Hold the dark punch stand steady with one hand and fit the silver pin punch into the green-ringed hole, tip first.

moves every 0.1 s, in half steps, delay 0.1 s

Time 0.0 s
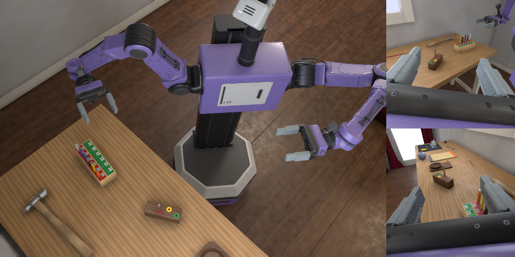C560 R437765411549512414414489450094e471704443 L586746378401507487489516598094e693745450

hold
Le502508498
Le504520494
Le507532490
Le507534490
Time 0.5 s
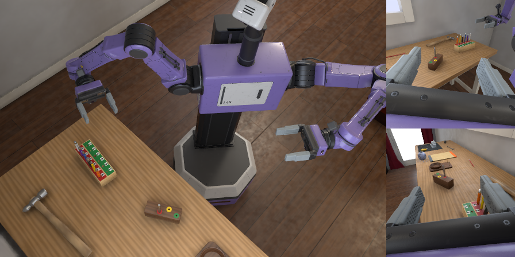C560 R436766411549512414414489450094e471704443 L585746378401507487489516598094e694748449

Le507536490
Le505534490
R500500500500500500482 L500500500500500500460e505534490
R502502494502498502500 L494502498494500498460e503524490
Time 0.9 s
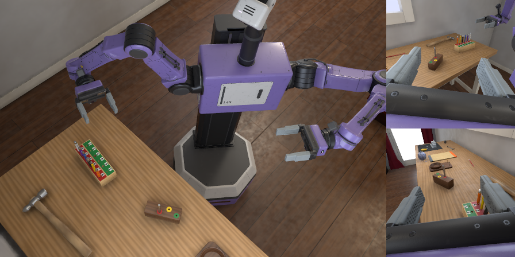C560 R437766411549512414414489450092e471704443 L585746378401507487489516598073e695754448

R507504488 L484506495486500495467
R513510473506494506500 L466512490468500490500
R520516457508490508500 L447520483453498486500
R527524439513484513500 L429526476435498479500
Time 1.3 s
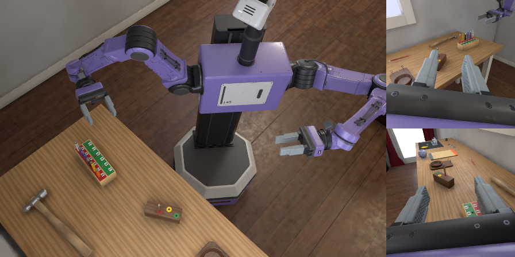C560 R439767407551516416416488447076e473704438 L580748377402510486490533594040e693754443

R534530428515480515500e536516420 L417532472425500472500
R538532420517478517500e542518420 L411534469420502468500
R540534418517476519500e546518426 L407534469418504468500
R540534416517476519500e548518432 L407534469418506466500
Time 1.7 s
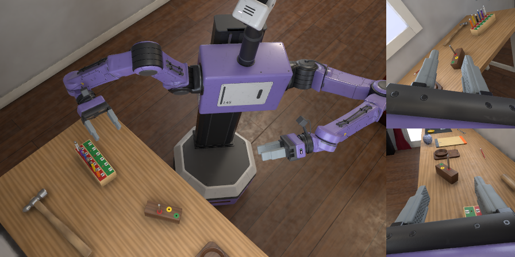C560 R445773393560530426426486435076e480707425 L565754371404519480500573568040e686750431

R540534418517476517500e550524432 L407534471418508464500
R540532418517476517500e549528434 L409534469418508462500
R540532418517476517500e549530438 L409534469418510462500
R538532422517476517500e547532444 L409534469420514460500
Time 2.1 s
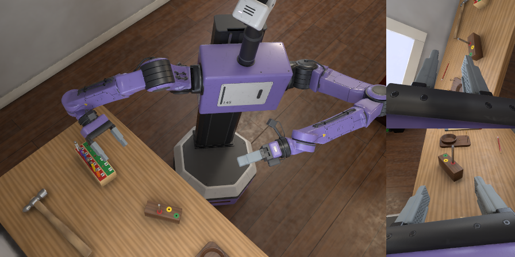C560 R452779378566544440438487423076e488712413 L548760366408528473522595524040e673740420

R538532426517476515500e543534450 L409534469422516458500
R536532432515476515500e538536456 L413534470422518458500
R535532436515474515500e534536460 L415534472422518456500
R533532442515474515500e530536461 L421534472424520454500
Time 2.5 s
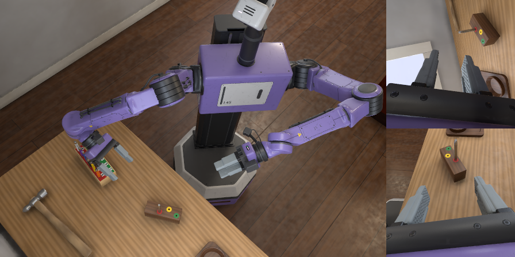C560 R459785366570556456452490413076e495718404 L532766361413537468545586475040e654729414

R533532446515474515500 L425534472426522452500
R531532451513476513500 L431534472428524452500
R530532453513478513500 L435534473430526452500
R535538452512482509500 L433534473434526455500
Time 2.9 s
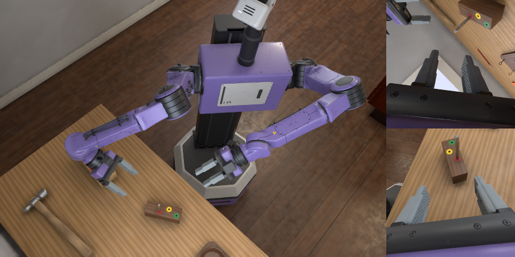C560 R464791356571565472467495406076e499724398 L519773356419545462558550435040e634721414

R541544450508486506500e525540471 L427538470442524457500
R542550454506490504500 L422546466452520461500e405536477
R538548464506492504500 L418554462462518468500e414558468
R529540477504494504500 L434550465471514476500e431560470
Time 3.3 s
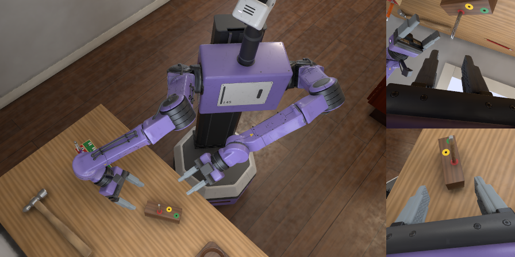C560 R472799348570569481475499403076e503731394 L505781351425551458555512417040e617727410

R521526487504496504500 L455538474479510485500e449542483
R512514497 L479520487486504491500
R506504500500498500500 L492508496
R502500502
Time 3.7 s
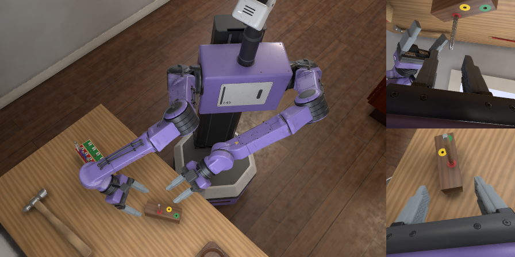C560 R474803346569570484477500403076e505734392 L499786347427553457551500414040e610732408

hold
hold
hold
Le511516489
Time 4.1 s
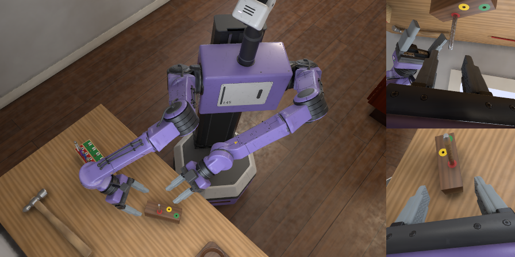C560 R474803346570570484478500403076e505734392 L499786347427553456551500414040e610732408

Le521534477
Le530550469
Le530558467
Le526564469
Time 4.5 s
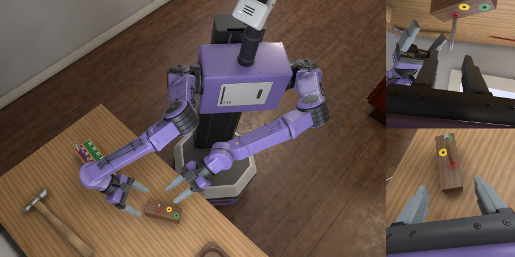C560 R474803346570570484478500403076e505734392 L499786347427553456551500414040e614739403

R504508500 L494506496
R512520499 L484514491
R520536495 L471522482
R528548493 L461532478e456544496
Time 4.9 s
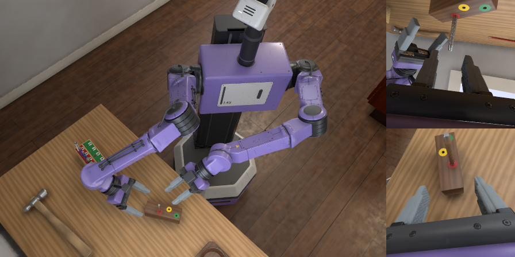C560 R476806346570570484478500403076e506735392 L496788346427553456551500414040e614747401

R532556492 L455536474
R534558492 L453538472
R530552494e525532489 L459532474
R524540495 L469526480
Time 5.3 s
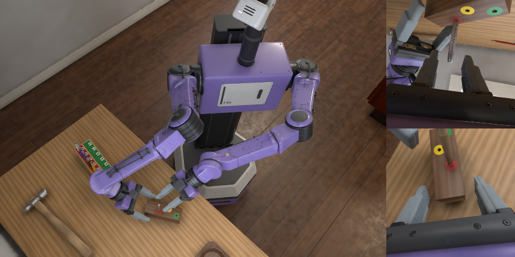C560 R482816345570570484478500403076e510740389 L488794341427553457551500414040e604756401

R516524497 L481516489
hold
hold
R500498500500500502460
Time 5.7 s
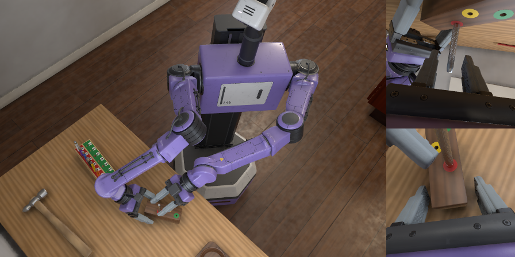C560 R484819344570570484478500403076e512743389 L486796339427553456551500414040e600759402

R500500500500500502460
R500500500500500500460
R500500500500500500490
R500500500500500500490
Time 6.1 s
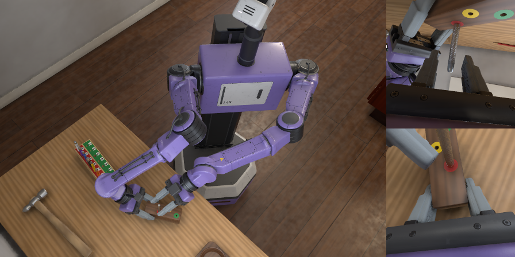C560 R484819344569570484478500403049e512743389 L486796339427553456551500414040e600759402

R500500500500500500490
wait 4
L500500500500500500460
hold
hold
hold
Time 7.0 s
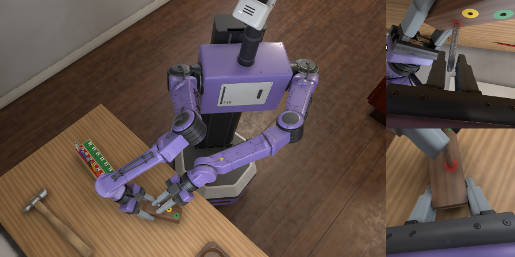C560 R484819344569570484478500403049e512743389 L486796339427553456551500414009e600759402

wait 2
L500492500
L500482500
L500470500
L500466500
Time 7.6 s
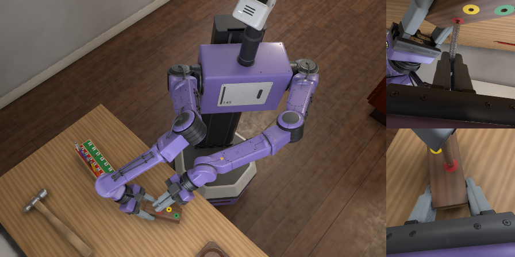C560 R484819344569570484478500403049e512743389 L486794339427553456551500414009e600758402

L500464500
L500464500
L502468500
L500472500
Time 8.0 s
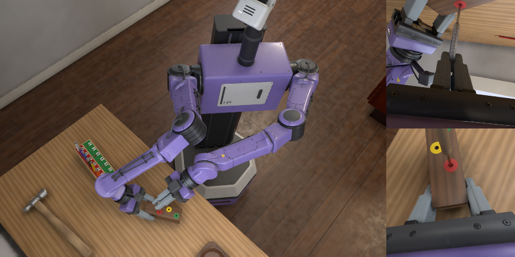C560 R484819344569570484478500403049e512743389 L486788340427553456551500414009e600755403

L500482500
L500492500
hold
hold
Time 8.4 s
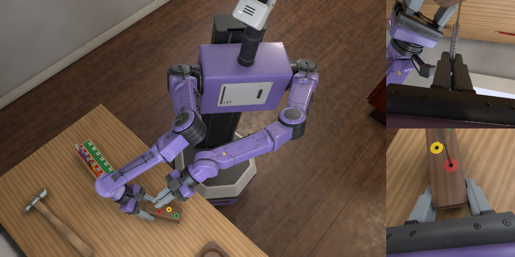C560 R484819344569570484478500403049e512743389 L486785340427553456551500414009e600754403

L508500498
L518500497
L536500492e537500486
L551502489
L559502487
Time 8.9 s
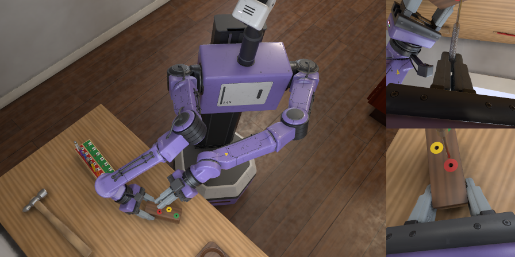C560 R484819344569570484478500403049e512743389 L490786339427552456552500414009e606753401

L559502487
L547502490
L532502494
L516500497
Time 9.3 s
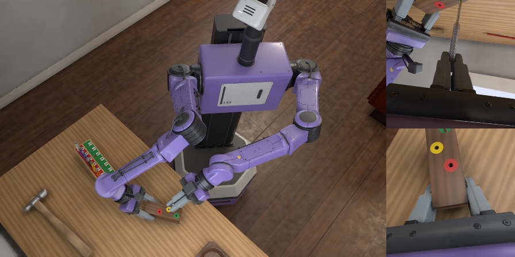C560 R484819344569570484478500403049e512743389 L500786336427552456551500414009e615752399

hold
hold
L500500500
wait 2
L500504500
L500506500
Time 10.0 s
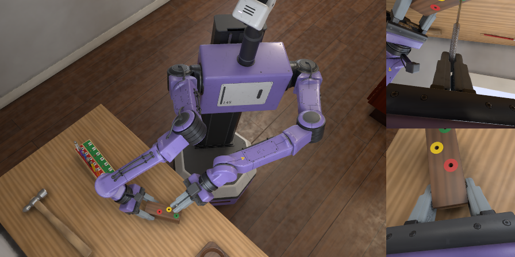C560 R484819344569570484478500403049e512743389 L501786336427553456551500414009e615752399

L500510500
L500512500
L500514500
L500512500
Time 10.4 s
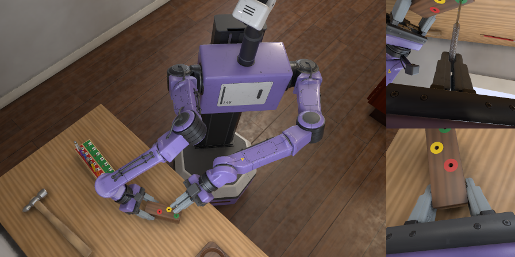C560 R484819344569570484478500403049e512743389 L501788336427553456551500414009e615753399

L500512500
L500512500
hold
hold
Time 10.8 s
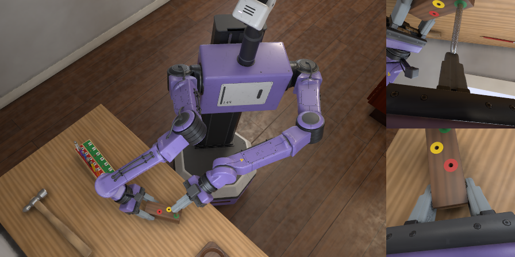C560 R484819344569570484478500403049e512743389 L501789336427552456551500414000e615753399

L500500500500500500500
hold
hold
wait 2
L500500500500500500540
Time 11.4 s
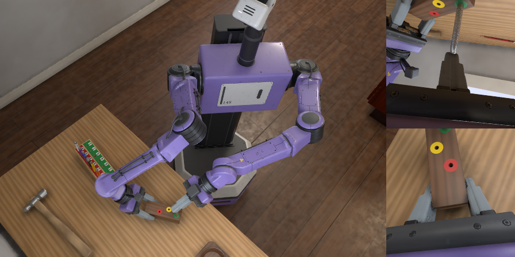C560 R484819344569570484477500403049e512743389 L501789336427552456551500414000e615753399

hold
hold
hold
L502502500
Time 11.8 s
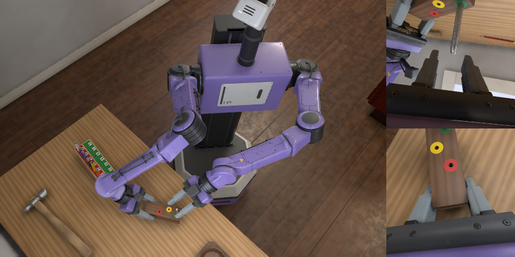C560 R484819344569570484478500403049e512743389 L501789336427552456551500414040e615753399

L502508500
L502518500
L502528500
L500532500
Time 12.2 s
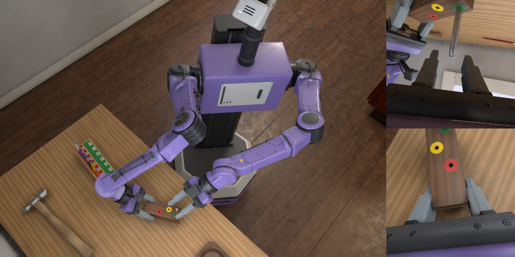C560 R484819344569570484478500403049e512743389 L501792336427552456551500414040e615754399

L502530500
L500522500
hold
hold
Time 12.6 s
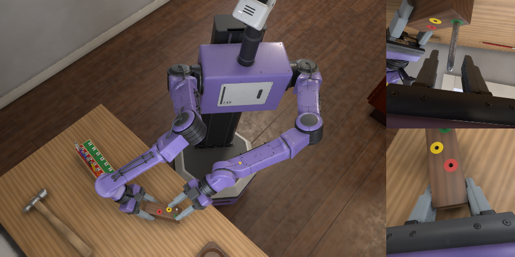C560 R484819344569570484478500403049e512743389 L501797336427552456551500414040e615755399

hold
L502500502500500500460
hold
hold
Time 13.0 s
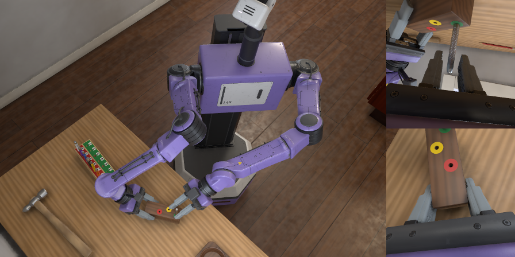C560 R484819344569570484478500403049e512743389 L501797336427552456551500414009e615755399

L500500500
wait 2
L500490500
L500482500
L500470500
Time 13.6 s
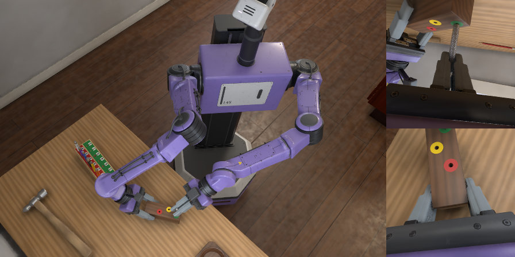C560 R484819344569570484478500403049e512743389 L501795336427552456551500414009e615754399

L500468500
L500464500e502494500
L500464500
L500468500
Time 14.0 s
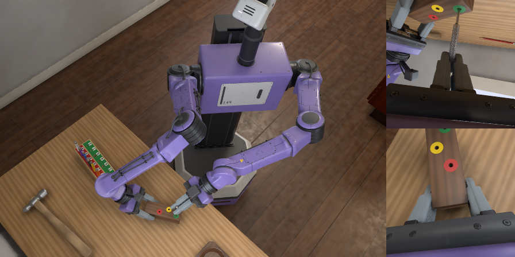C560 R484819344569570484478500403049e512743389 L501789336427552456551500414009e616753399

L500472500
hold
L500490500
hold
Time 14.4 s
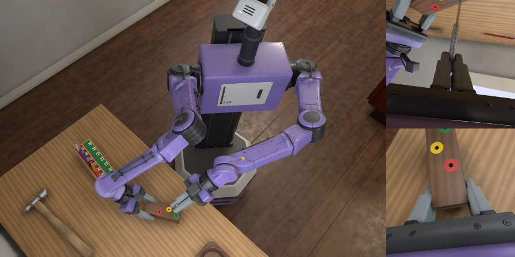C560 R484819344569570484478500403049e512743389 L501786336427552456551500414009e616751399

hold
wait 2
L502504500
L502508500
L502512500
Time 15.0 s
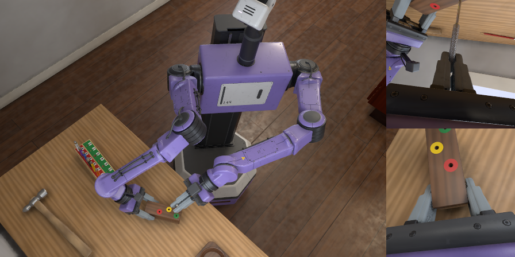C560 R484819344569570484478500403049e512743389 L501786336427552456551500414009e616751399

L500514500
L500514500
L500514502
L500512500
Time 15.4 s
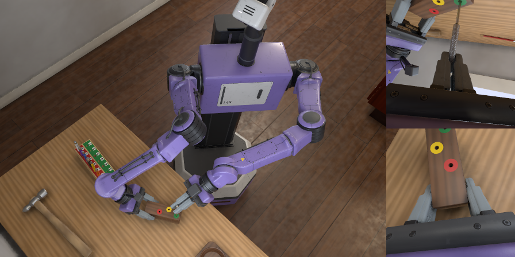C560 R484819344569570484478500403049e512743389 L501789336427552456551500414009e616752399

L500512500
L500512500
L500514502
L500514502
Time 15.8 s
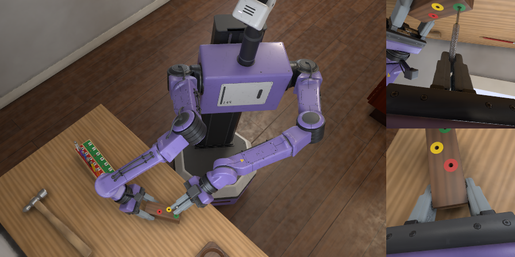C560 R484819344569570484478500403049e512743389 L501791336427552456551500414009e615753399

L500514500
L500512500
L500512500
L500512500
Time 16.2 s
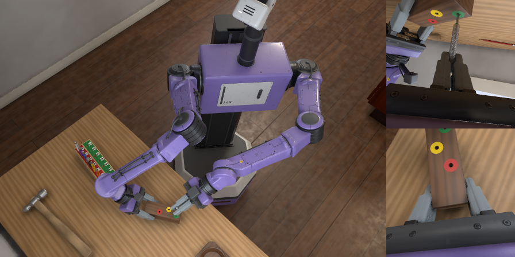C560 R484819344569570484478500403049e512743389 L501793336427552456551500414009e615753399

L500514500e500510498
L500514500e500512498
L500512500
L500510500
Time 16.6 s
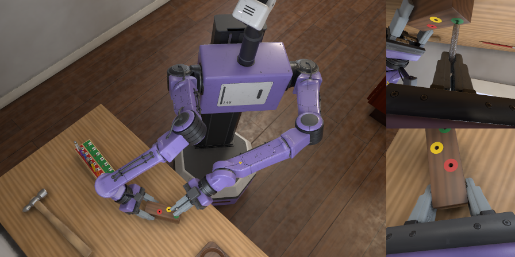C560 R484819344569570484478500403049e512743389 L501796336427552456551500414009e615755399

L500510500
hold
hold
hold
L500500500
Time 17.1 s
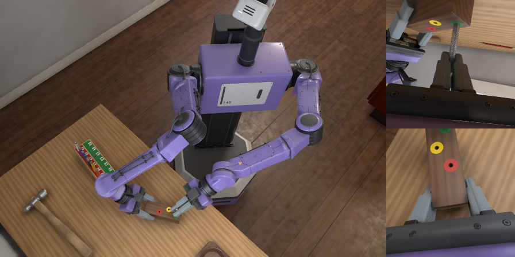C560 R484819344569570484477500403049e512743389 L501797336427552456551500414009e615755399

hold
hold
hold
L500500500500500500531
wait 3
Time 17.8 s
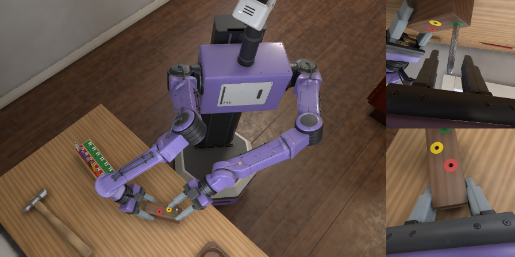C560 R484819344569570484477500403049e512743389 L501797336427552456551500414040e615755399

R500500500500500500527
hold
hold
hold
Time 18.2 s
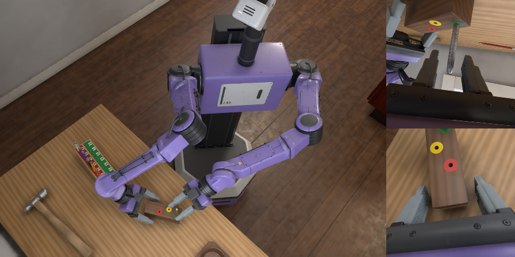C560 R484819344569570484477500403076e512743389 L501797336427552456551500414040e615755399

R498496500 L504498502
R492490502 L510496507
R482478505 L519488511
R468460508 L533472520
R455442512 L547456528
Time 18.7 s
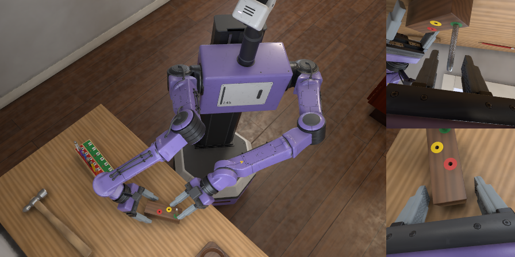C560 R481815345569570484477500403076e509741389 L504795338427552456551500414040e619752399

R449426513e465462514 L556440535e568450509
R447420515e463460518 L558434537e569452514
R451420512e465462520 L554432533e565458517
R457430510e465464520 L545440528e553464517
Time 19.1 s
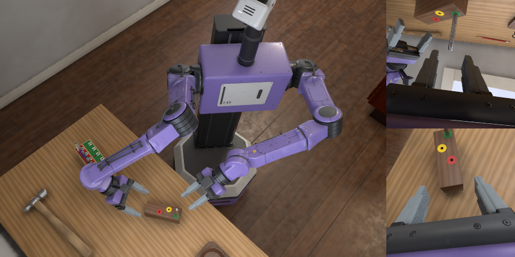C560 R472802347569570484477500403076e503733393 L514784344427551456552500414040e631743401

R470448506 L533456522
R482468505 L519472513
R492486502
hold
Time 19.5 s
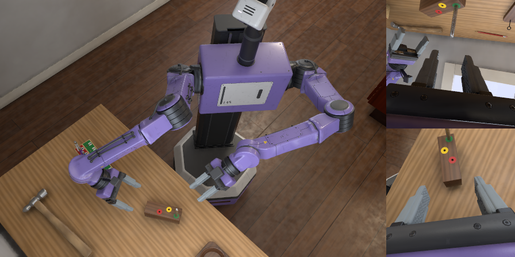C560 R467795348569570484477500403076e499729395 L519777347427552456551500414040e636739403

L502500500
R500500500
hold
hold
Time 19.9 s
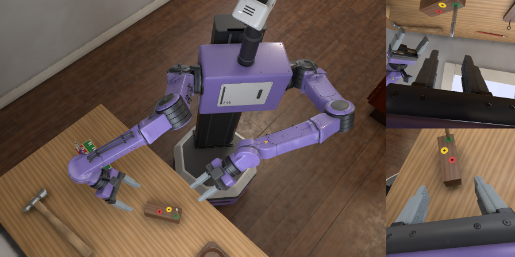C560 R467795348569570484477500403076e499729395 L519777346427552456551500414040e636739403

hold
hold
hold
hold
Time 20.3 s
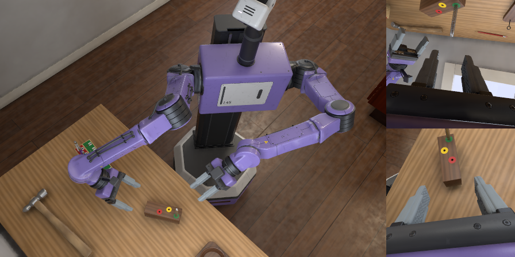C560 R467795348569570484477500403076e499729395 L519777346427552456551500414040e636739403

hold
hold
hold
hold
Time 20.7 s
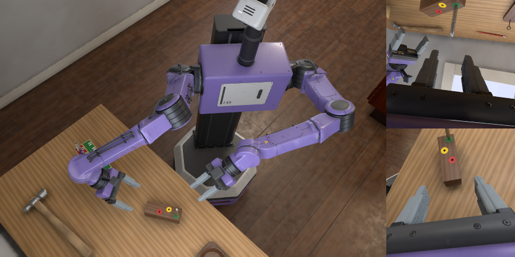C560 R467795348569570484477500403076e499729395 L519777346427552456551500414040e636739403

done
